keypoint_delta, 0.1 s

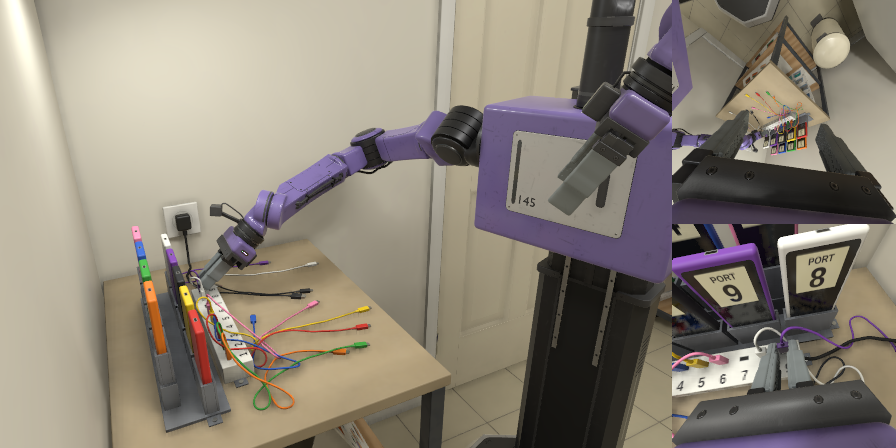R -298 501 942, -70 66 -28, -40 -4 91, 15. L 274 185 560, -45 86 24, -47 0 -88, 94. Base. Camera 1343, -1 37 93, 100 3 0

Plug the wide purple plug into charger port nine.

R498505499497503514509505487 L500500500 B500500500
